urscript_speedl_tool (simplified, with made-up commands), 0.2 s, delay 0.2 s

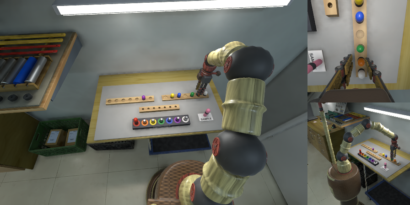R 330 766 613, 0 100 -1, -9 1 100, 38. Camera 862, 0 83 55, 100 0 0

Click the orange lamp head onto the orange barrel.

speedl(in_tool([-0.004, 0.004, 0.003, -0.01, 0.00, 0.00]), a=5)
rq_move(181)
